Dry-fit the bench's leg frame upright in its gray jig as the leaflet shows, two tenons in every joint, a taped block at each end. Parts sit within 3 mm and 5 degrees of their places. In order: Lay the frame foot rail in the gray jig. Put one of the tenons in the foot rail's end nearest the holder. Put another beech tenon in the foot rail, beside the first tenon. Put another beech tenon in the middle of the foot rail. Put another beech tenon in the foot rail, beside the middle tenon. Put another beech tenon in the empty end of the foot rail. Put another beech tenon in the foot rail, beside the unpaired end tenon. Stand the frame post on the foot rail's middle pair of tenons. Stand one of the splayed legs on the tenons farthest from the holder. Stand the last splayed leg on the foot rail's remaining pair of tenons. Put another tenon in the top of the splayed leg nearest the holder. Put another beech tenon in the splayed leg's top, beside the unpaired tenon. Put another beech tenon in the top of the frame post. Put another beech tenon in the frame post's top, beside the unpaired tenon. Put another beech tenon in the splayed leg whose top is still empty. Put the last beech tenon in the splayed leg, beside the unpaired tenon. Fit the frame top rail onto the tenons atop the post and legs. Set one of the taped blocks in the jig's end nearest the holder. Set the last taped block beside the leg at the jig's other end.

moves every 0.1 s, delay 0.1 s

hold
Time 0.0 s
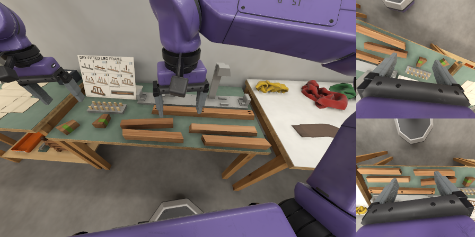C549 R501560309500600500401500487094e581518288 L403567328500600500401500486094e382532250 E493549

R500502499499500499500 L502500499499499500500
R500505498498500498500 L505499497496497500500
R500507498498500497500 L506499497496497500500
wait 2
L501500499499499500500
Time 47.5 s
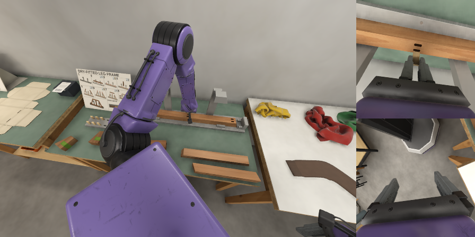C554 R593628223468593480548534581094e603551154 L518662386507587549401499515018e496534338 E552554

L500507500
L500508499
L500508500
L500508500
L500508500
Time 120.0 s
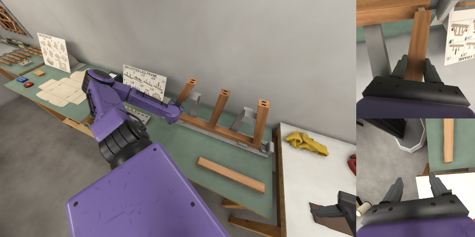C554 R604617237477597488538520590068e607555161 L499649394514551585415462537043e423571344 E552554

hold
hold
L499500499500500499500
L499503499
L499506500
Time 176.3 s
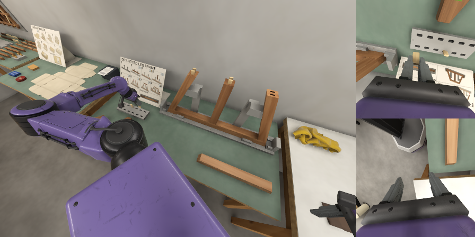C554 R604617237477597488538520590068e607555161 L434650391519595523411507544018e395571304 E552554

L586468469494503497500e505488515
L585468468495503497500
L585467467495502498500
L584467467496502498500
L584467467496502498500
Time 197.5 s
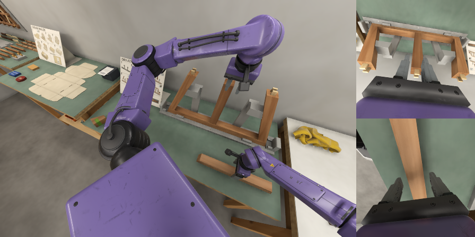C554 R577673290500600500540500591071e606579221 L555581348511596527410498544033e472556355 E552554

R500528500
R501521500
R500512500501499500460 L500500500
R500504500501500500460
R499501499501500500460
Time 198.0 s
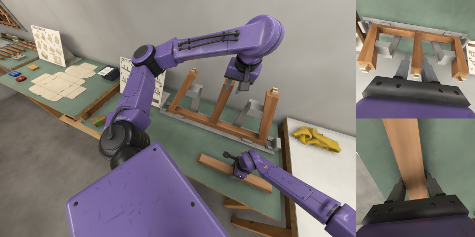C554 R577681290500600500540500592047e604584222 L555581348511596527410498544033e472556355 E552554

R500501500500500500490
R500499500500500500490
R500488500500500500490
R501474500
R504453500502505501500
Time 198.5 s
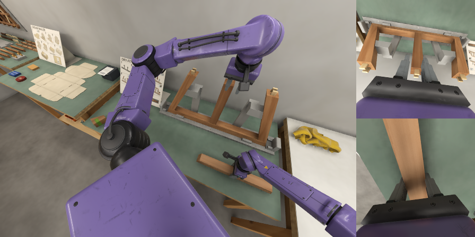C554 R577680289500600500540500592047e604584222 L555581348511596527410498544033e472556355 E552554

R510437499503511502500e514472477
R520427497505522505500e519470461
R530421494507531507500
R538420488508537509500
R542420483509539510500
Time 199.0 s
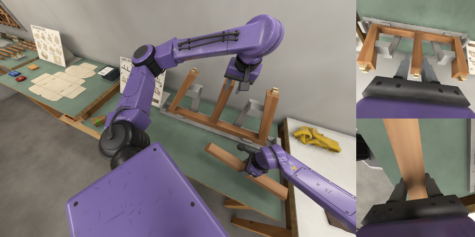C554 R583656288496600507561497580047e610574212 L555581348511596527410498544033e472556355 E552554

R545421478508538510500
R546423474507537510500
R548425471505534510500
R548427468504532509500
R549428465503529509500
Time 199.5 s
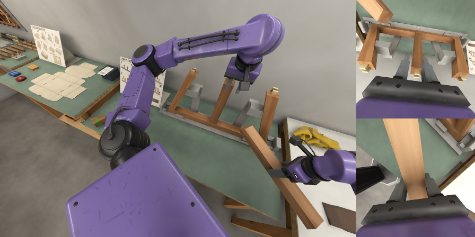C554 R601626280489597520591502541047e614564188 L555581348511596527410498544033e472556355 E552554

R550429462502527508500
R550431460501524507500
R551432459500521506500
R552434458499518505500
R554435457497515504500
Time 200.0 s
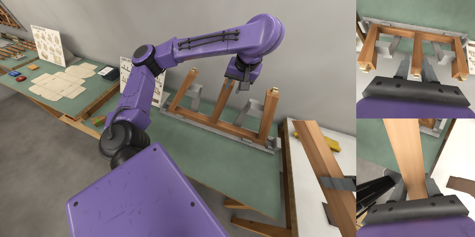C554 R620600265488596526599510508047e611558170 L555581348511596527410498544033e472556355 E552554

R556437457495511502500
R558439457493507500500
R562442460491502497500
R564447464489497494500
R559458473488493493500
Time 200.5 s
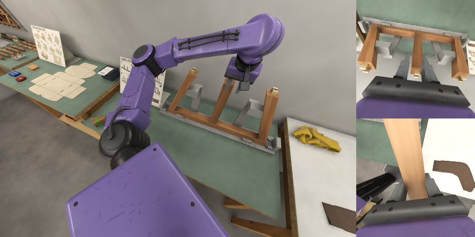C554 R643578249489598519599512497047e608548168 L555581348511596527410498544033e472556355 E552554

R549470482489491492500
R532482490492492494500
R518489495
hold
hold
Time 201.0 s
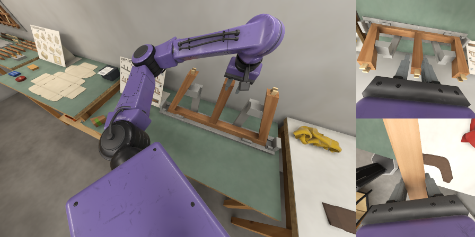C554 R658569243495600506600504505047e606539180 L555581348511596527410498544033e472556355 E552554

hold
hold
hold
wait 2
R498499500
hold
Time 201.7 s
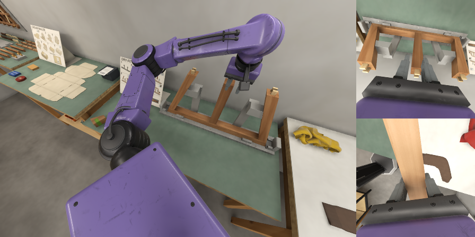C554 R658568243496600506600504506047e606538181 L555581348511596527410498544033e472556355 E552554

hold
hold
E498500
R499498500 E485498
E461494
E429489
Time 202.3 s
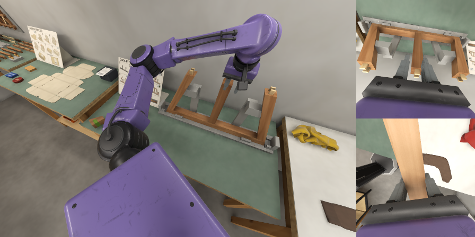C554 R658569248496600506600504508047e607538184 L552581350510596527409498542033e469556354 E550554

E397485
E369481
E350478
E340476
E341476
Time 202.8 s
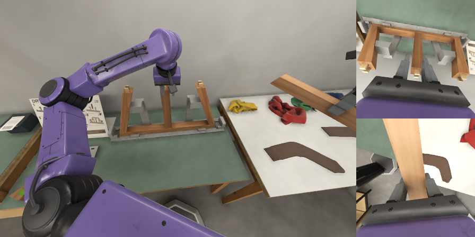C549 R622570332493600502578504563047e616540251 L477583357493596528401498483033e406557314 E516549

E353478
E373481
E402485
E437490
hold
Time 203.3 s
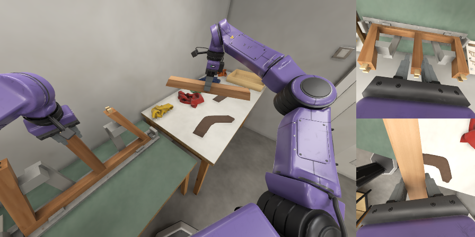C543 R529572386493600497519504598047e576542320 L401585312477596517435498424033e375559234 E476543

hold
hold
hold
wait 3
B500500503
B499500511
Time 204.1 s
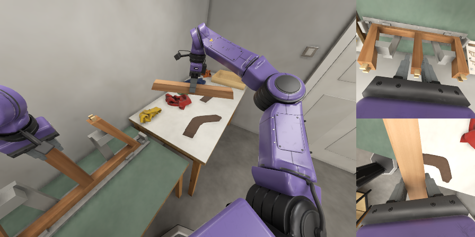C542 R517572388493600497512504599047e569542325 L396585304476596516441498419033e375559224 E472542

B497500522
R498498499 L499500498 B496500532
R497497498 B495500542
L498500497 B494500551
B493500559
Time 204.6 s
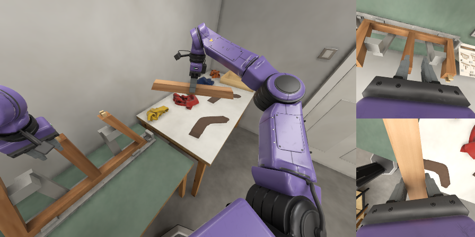C542 R517572388493600497512504599047e569542325 L396585304475596515441498419033e375559224 E472542

L499499498 B492500566
R499498498 L499499498500499500500 B491499572
B490499577
B490499581
B490499583
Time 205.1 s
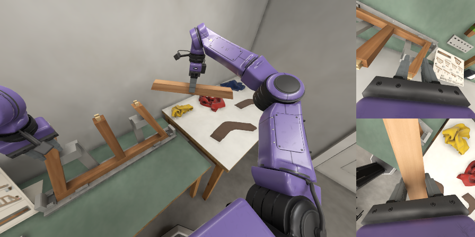C542 R516573388493600497512504599047e569542325 L395585304475596515441498419033e375559224 E472542

B489499585
R500498499 B489499584
B490499583
B490499580
B491499576
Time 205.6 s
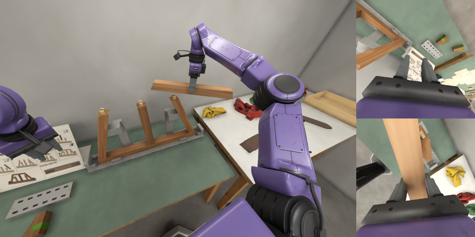C542 R516572388493600497512504599047e569542326 L395585304476596515442498419033e375559224 E472542

B491499570
B492500564
B493500556
R502498499 B494500548
L501500500 B495500538
